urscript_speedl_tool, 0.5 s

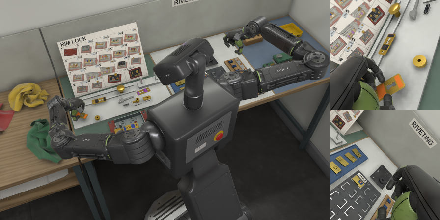R 296 1071 1276, -1 100 0, -60 0 80, 22, tips 16 21 107, 16 73 108, 6 43 74, -10 40 66, -22 39 60. L -456 1321 1095, 0 100 1, -31 1 -95, 15, tips 18 -26 107, 18 -66 108, 6 -45 64, -10 -42 57, -22 -41 52. Base. Camera 2169, -2 76 65, 100 2 0

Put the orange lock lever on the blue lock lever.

speedl(in_tool([0.000, 0.000, 0.000, 0.00, 0.00, 0.00]), a=5) # right
rq_move(195) # right
set_thumb([0.000, 0.000, 0.000]) # right
set_index([0.000, 0.000, 0.000]) # right
set_middle([0.000, 0.000, 0.000]) # right
set_ring([0.000, 0.000, 0.000]) # right
set_little([0.000, 0.000, 0.000]) # right
speedl(in_tool([0.045, -0.002, -0.046, 0.00, 0.03, 0.47]), a=5) # left
rq_move(255) # left
set_thumb([0.001, -0.003, -0.001]) # left
set_index([0.001, 0.006, -0.002]) # left
set_middle([0.000, 0.000, -0.002]) # left
set_ring([0.000, -0.002, -0.002]) # left
set_little([0.000, 0.000, 0.000]) # left
set_base([0.000, 0.000, 0.000])
